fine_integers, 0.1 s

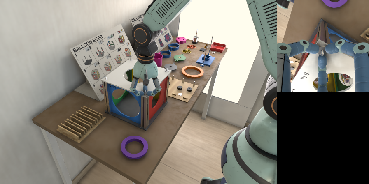R 410 -6 194, 0 0 -100, 100 0 0, 16, tips 0 -16 133, 14 6 132, -14 7 133. Base. Camera 101 562 690, 41 -68 -60, -86 -51 0
40959,-633,19376,-22160,-22266,-11,1566,0,-1649,13259,1364,639,13248,-1448,666,13277,0,0,0

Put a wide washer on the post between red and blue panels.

40959,-632,19476,-22157,-22260,-21,2308,0,-2149,13259,1764,839,13248,-1848,866,13277,2,-19,-3
